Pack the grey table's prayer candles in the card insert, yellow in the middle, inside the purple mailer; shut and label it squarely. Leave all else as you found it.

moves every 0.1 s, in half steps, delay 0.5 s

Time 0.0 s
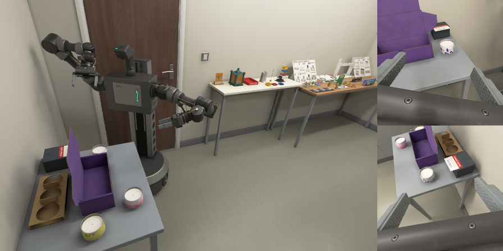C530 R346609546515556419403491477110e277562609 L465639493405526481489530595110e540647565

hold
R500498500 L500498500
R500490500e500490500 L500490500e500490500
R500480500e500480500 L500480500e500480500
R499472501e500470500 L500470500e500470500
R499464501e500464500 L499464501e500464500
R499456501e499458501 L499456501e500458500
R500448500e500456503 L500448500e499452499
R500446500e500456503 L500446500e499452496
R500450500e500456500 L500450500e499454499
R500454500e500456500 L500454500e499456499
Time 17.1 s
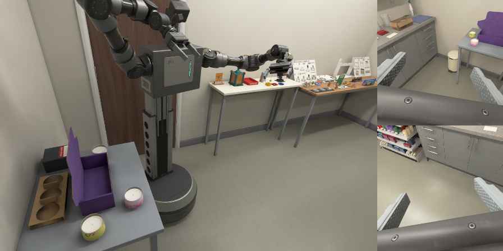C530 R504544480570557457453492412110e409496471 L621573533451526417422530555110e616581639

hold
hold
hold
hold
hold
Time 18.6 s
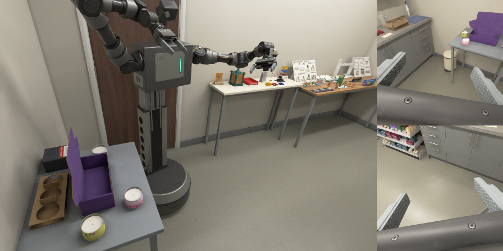C530 R491543497571556458454492412110e397496487 L608572552452526416422530554110e604581656

R499498501 B500500572
B500500568
B500500558
R499500499 B500500548
L499498496 B500500534
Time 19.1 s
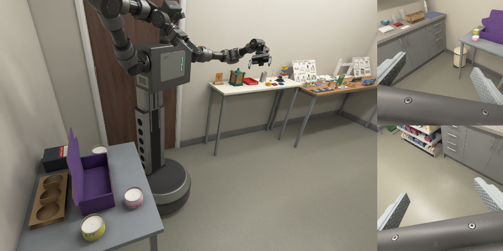C530 R511543507578556473473491404110e421496478 L614572585470526408412530537110e589581686

B500500519
R496500496 L499498493 B501500503
B506500491
B513500481
B520500473
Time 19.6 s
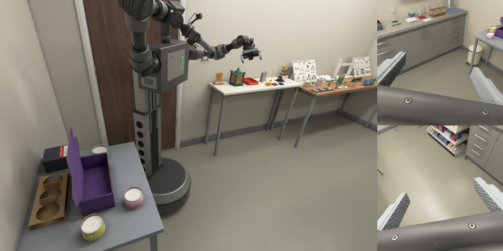C530 R530543524582556491495491400110e450495474 L613572623492526404406530516110e565581715

R507504493 L507504493 B527499464
B533499456
R502502493 B539498449
L500498494 B544498442
B549497435
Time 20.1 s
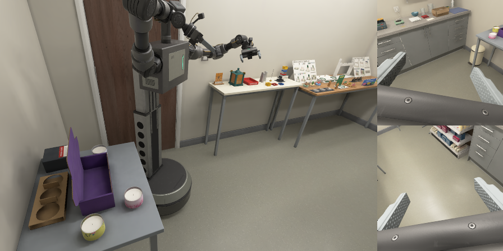C530 R532542523583556492496491400110e453496473 L614572623493526404406531515110e566581715

L500500494 B553497430
B557496424
R500502494 B559496422
B562495419
B562495419
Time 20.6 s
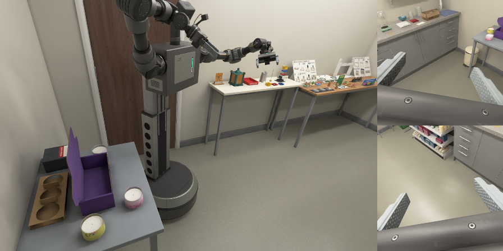C530 R534543501580556478479491403110e448496465 L633572585477526406410531531110e601581684

B563495418
B562495420
B561495421
B558496424
B555496429
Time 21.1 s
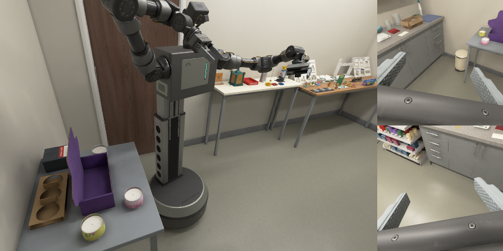C530 R530543466570556457453491412110e436496456 L648573518451526417422530555110e645581623

B552496431
B548497438
B543497445
B538497451
B531498459
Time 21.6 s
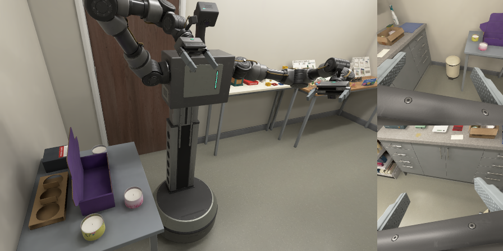C530 R514543430554556438429492430110e422496449 L643573445428526435442530576110e671581546

R500498506 L501498507 B525498470
B518499478
B512499485
R504498504 L502498506 B505499493
L502498506 B501499491
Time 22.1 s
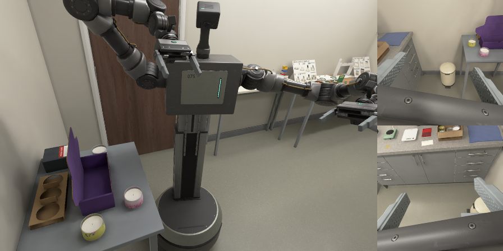C530 R495543408538556427415492449110e410496448 L624573393415526453461530587110e674581485

B499499481
R497498503 L497498503 B499499467
R492500499 L493500498 B500499455
L492500494 B500499446
B500499439
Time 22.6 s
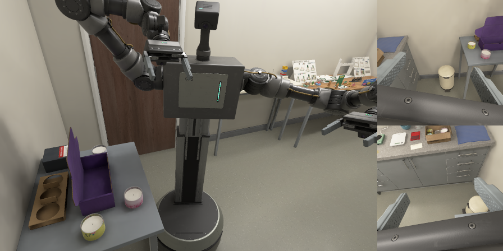C530 R489543401533556424411492455110e406496446 L616573377412526459468530590110e673581465

L497500500 B500499432
B499499426
B499499423
L499498501 B499499420
B500499421
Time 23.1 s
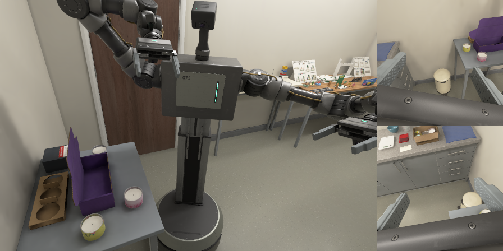C530 R476543406523556421406491466110e399496461 L599572366408526471479530593110e666581446

B500499425
B499499429
B499499437
L505498503 B499499445
B499499455
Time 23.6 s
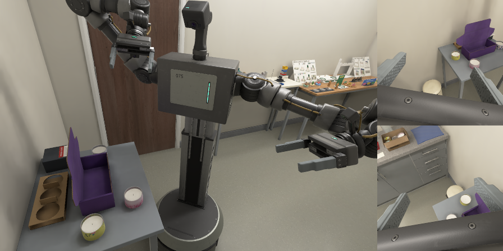C530 R450543421501556417401491493110e392496494 L558572349403526497505531595110e644581407

B499499466
B499499477
R503500497 L504500499
hold
hold
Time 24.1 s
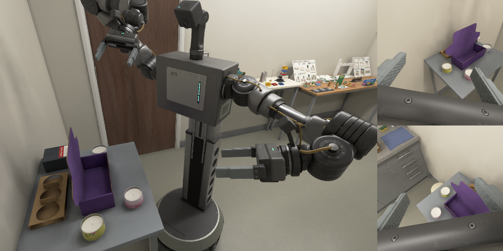C530 R431543439480556420402492518110e393496525 L517572343406526521528530591110e616581378

hold
hold
hold
R478518493504508496460e501498501 L485514513500496497500 B500500500
R456538483508516491460e495504491 L473530527503494495500
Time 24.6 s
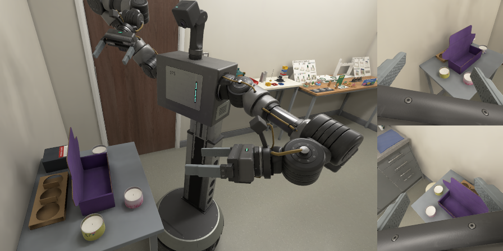C530 R427543446475556421403492525110e395496534 L506572344407526527535530589110e607581372

R435556475514524485460e483514472 L458546537506490492500
R420568470517530483460e481516466 L449554542506488492500
R410576468518532481460e478522458 L442562549505486490500
R408576469518532481464e480520459 L443562550505486490500
R412576471518532481500e483520456 L445560552506486489500
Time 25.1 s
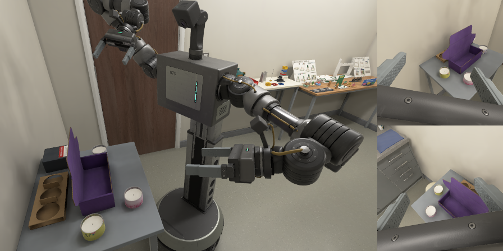C530 R425544445474557422404492526110e395496534 L506573344407526526534530589110e608581372

R415572471517532483500e480526451 L446560551506488489500
R415572471517534483500e475536445 L448560549505488490500
R413576468518534481500e474542440 L445562549505486490500
R413576468518532481500e477544441 L445562549506486489500
R414574469517532483500e481544439 L445560549506486489500
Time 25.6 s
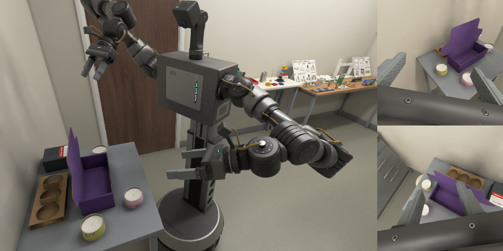C530 R406561438466572439413501549048e390500525 L493587356407533518527524593110e608589374

R417572472517532483500 L446558551506486489500
R418572471517532483500 L447560552506488489500
R422576470517532483500 L448560549505488490500
R429582472515528484500 L448560549505486490500
R445596477512522487500 L446562551506486489500
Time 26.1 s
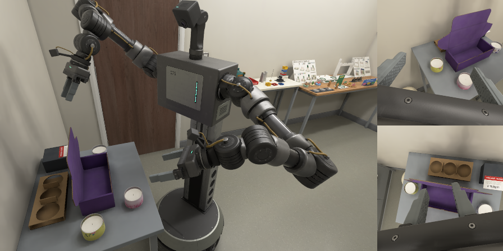C530 R384580430465586462431504572040e384509511 L479603369409541509517516597110e598599371

R461604484509514489500 L445560552506486489500
R476614492506506492500 L446562553505486488500
R488614495502502493500 L447560552503488489500
R495616497 L447558552505488490500
R496614498500500497500 L447560552506486489500
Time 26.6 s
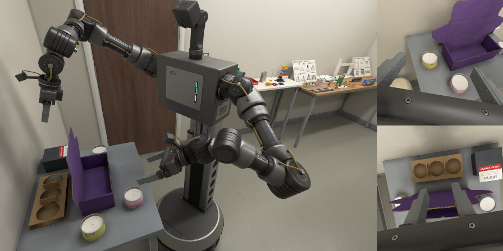C530 R363600423472595484454501589040e381522494 L465618381413549501506510599110e580610369

R497616497502500496500 L448560549506486489500
R495616497502500496500 L448560549506486489500
R495616497502500496500 L449562551506486489500
R495610497500500494500 L450558549505488490500
R496590498 L459548542503490492500
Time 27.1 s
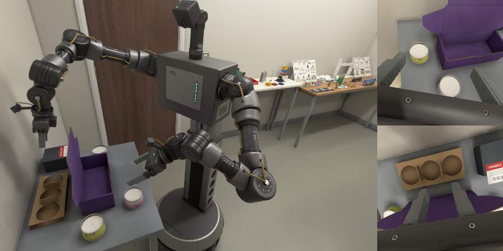C530 R357628421479597491460500592040e377541485 L451634395418557493495505600110e558621372

R497566500500500497500 L470534532502492493500
R499534499 L485518516
R501512499 L497506505
hold
hold
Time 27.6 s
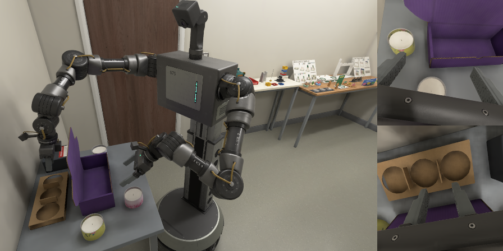C530 R355658420483598493460500592040e376562479 L438650407425565487484501599110e537630381

hold
hold
R500524500500500500484
R501548499
R501560499
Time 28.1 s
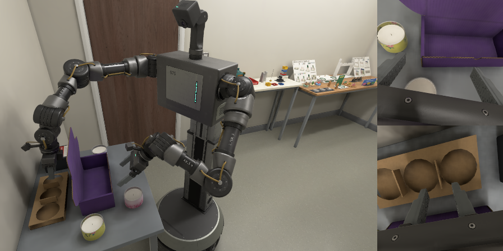C530 R355667420485599493460500592040e377568477 L434654412427567485480501598110e531632385

R500554497500498500500
R500546500
R500538500
R500522500
hold
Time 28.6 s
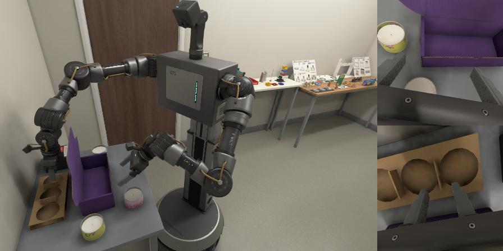C530 R355672420485599493461500592040e377572476 L434654412427567485480501598110e531632385

R500500500
hold
hold
R500500500500500500476
hold
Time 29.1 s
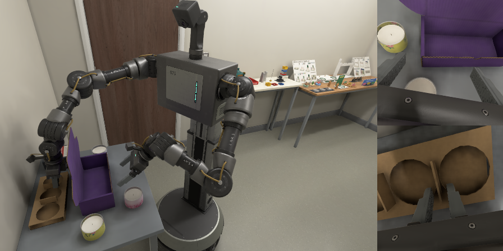C530 R355683420485599493460500592024e380580474 L434654412427567485480501598110e531632385

hold
hold
hold
hold
hold
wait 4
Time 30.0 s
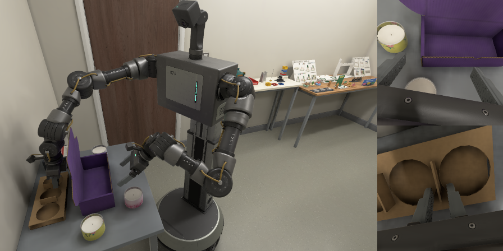C530 R355683420485599493460500592024e380580474 L434654412427567485480501598110e531632385

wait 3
R501482499
R501460499
R503428500500500503500
R505402503498500504500
R505380503
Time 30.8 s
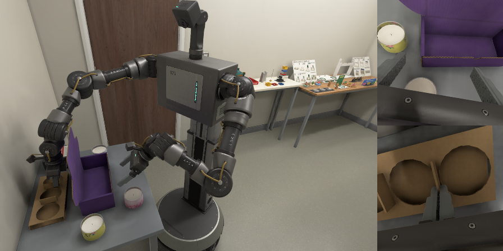C530 R355683419485599493460500592002e380580474 L434654412427567485480501598110e531632385

R507370505498500504500
R507364505498500504500
R508362503498502504500
R507364502498502504500
R507362505500500506500
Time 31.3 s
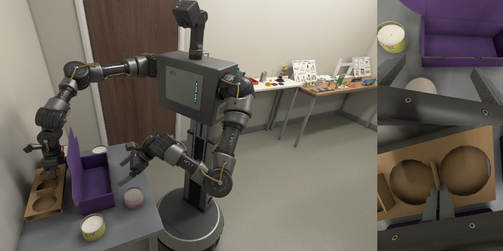C530 R356667419482598492460500591002e377571477 L434654412427567485480501598110e531632385

R511364506500500506500e520408520
R519368510498500504500e530398522
R547386520498500504500e529402530
R577414536498500504500e528414537
R603450550498500504500e521434535
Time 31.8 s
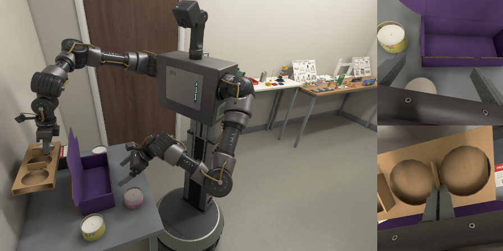C530 R357632420478597490460500592002e375548484 L434654412427567485480501598110e531632385

R617480556e524442527
R623496557500500500500e527450516
R623504557e527462503
R619518555e525480489
R606538550e520496471
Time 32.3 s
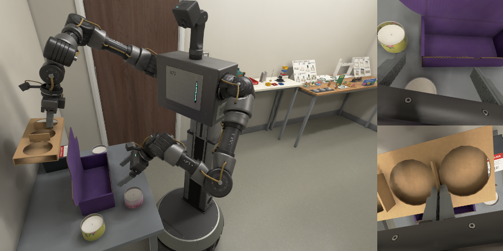C530 R369604426474596488460500592002e381525492 L434654412427567485480501598110e531632385

R562576531503500495500e498532459
R521608511505500490500e476568455
R492628497506500486500
R479628492505500488500
R479622492503500489500
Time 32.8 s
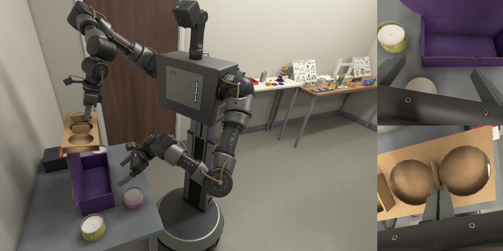C530 R399605440472595488460500592002e387513495 L434654412427567485480501598110e531632385

R482612495503500492500
R486598494500500494500
R488584495
R490562495
R492544497
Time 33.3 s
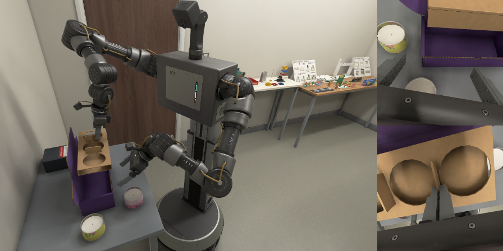C530 R402633441480598492460499592002e382530485 L433655411427567485480501598110e531632385

R497522497
hold
hold
R501498501
hold
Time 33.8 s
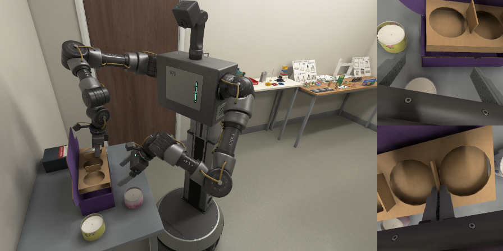C530 R399655440484598493460500592002e376550481 L434654412427567485480501598110e531632385

R499502501
R497506500
R494514500
R494524500
R497532500
R500538500
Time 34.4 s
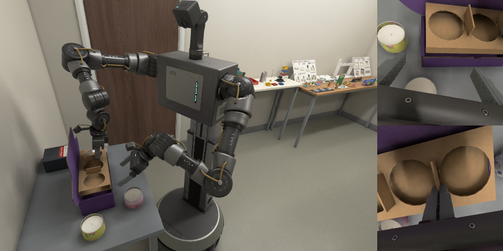C530 R398657440484598493460500592002e376552481 L434654412427567485480501598110e531632385

R500544500
R500554500e494554500
R499558501e493562504
R497562503
R497554500
